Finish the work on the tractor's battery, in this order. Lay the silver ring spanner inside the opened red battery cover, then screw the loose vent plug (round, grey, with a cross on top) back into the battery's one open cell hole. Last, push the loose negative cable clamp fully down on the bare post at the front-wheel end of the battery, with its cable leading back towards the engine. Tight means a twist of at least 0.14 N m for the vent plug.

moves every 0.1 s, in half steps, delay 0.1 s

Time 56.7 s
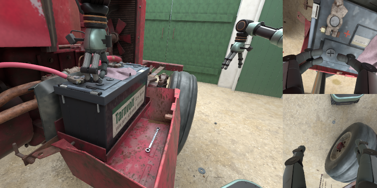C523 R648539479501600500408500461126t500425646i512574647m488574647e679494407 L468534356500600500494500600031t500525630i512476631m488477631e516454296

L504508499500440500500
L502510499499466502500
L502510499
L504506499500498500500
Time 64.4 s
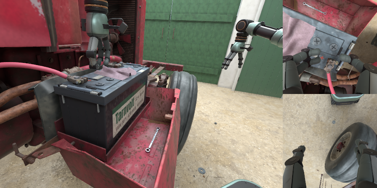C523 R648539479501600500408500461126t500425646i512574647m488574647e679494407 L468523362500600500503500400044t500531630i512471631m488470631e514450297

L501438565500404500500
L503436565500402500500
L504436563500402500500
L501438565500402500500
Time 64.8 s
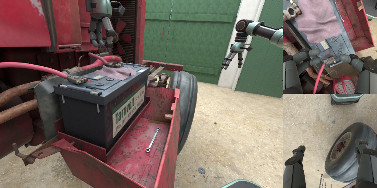C523 R648539479501600500408501461126t500425646i512574647m488574647e679494407 L467510375500600500567500426043t500531629i512471631m488470631e515459309

L501446565500404500500
L503456567500402500500
L503470567499404502500
L502482569499402502500
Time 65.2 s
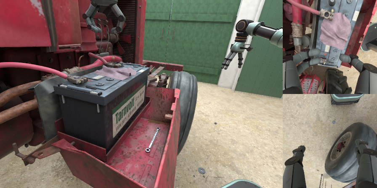C523 R648539479501600500408501461126t500425646i512574647m488574647e679494407 L467499391500600500600500496043t500531629i512470631m488470631e517464334

L500492570499402502500
L500496570500402500500
L502498569502404501500
L503498567501406502500
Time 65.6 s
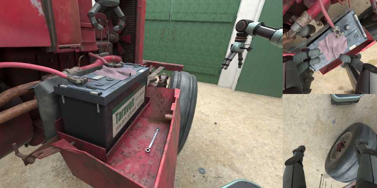C523 R648539479501600500408501461126t500425646i512574647m488574647e679494407 L466498405501600500583499555043t500531629i512470631m488470631e519463348

L502496561499414502500
L502496544499436502500
L502496530499458502500
L501498513502480501500
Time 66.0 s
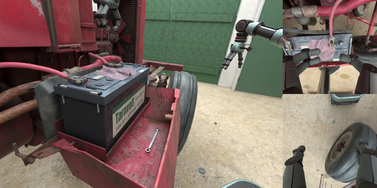C523 R648539479501600500408500461126t500425646i512574647m488574647e679494407 L466499416500600499542501591043t500531629i512470631m488470631e523456362

L502496501502494501500
hold
hold
R502500499 L502500499
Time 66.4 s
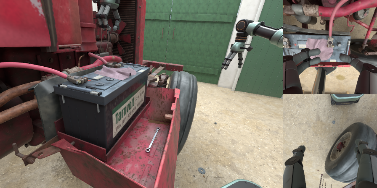C523 R648539479501600500408500461126t500425646i512574647m488574647e679494407 L466498417500600500537500593043t500531629i512470631m488470631e523455363

R502510501e499508504 L502508499e501506504
R502524499e499524504 L504522499e501522504
R502538499e499538502 L505538497e501536504
R501548498e499542502 L502548499e503542503
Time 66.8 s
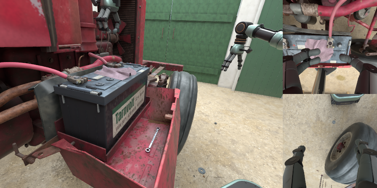C523 R648543479500600500408500461126t500425646i512574647m488574647e679496407 L466502417500600500537500593043t500531629i512470631m488470631e523458363

R501552498e499542502 L502550499e501542504
R502546499e499542502 L503544497e501540504
R502540499e499540504 L503538497e501540504
R502538499e499540504 L503538497e501538504
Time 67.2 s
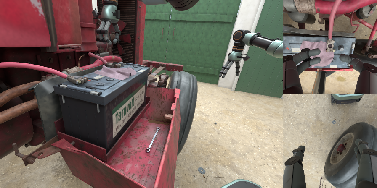C523 R648555479501600500408500461126t500425646i512574647m488574647e679508406 L466514417500600500537500593043t500531629i512470631m488470631e523469363

R502538499e499540504 L504538499e501538504
R502538499e499538504 L502536499e501536504
R502538499e499540504 L502536499e501538504
R500528500e498540506 L502526499e500534506
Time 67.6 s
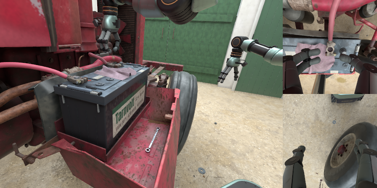C523 R648562479501600500408500461126t500425646i512574647m488574647e679514406 L466521417500600500537500593043t500531629i512470631m488470631e523476363

R500514500e498526506 L505514497e500522506
hold
hold
hold
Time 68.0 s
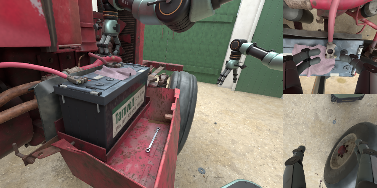C523 R648565479500600500408500461126t500425646i512574647m488574647e679520407 L466524417500600500537500593043t500531629i512470631m488470631e523481363

L502498499
R502500499
L502508499
L502522499500498500500
L501530496
